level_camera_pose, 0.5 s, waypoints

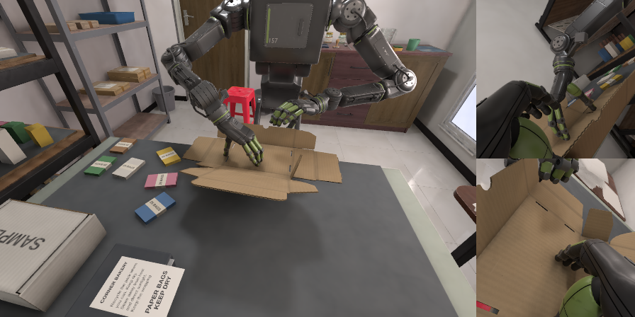R 11 413 553, 2 100 -4, 95 -3 -32, 96, tips 15 -10 123, 21 102 125, 4 103 125, -13 103 122, -28 100 104. L 140 354 642, -62 68 -38, 59 73 35, 73, tips 18 0 124, 21 -88 126, 4 -88 125, -13 -89 121, -28 -91 109. Base. Camera 437, 0 61 79, 100 1 0
R503603388502600496595497468096t500500500i500500500m500500500r500500500l500500500 L535589410438568462559573535073t500500500i500500500m500500500r500500500l500500500 B500500500

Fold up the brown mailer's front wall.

R502608390500600498595499468082t506505501m501492502l500501500 L531592395442573464563569537055t493489501r500501500
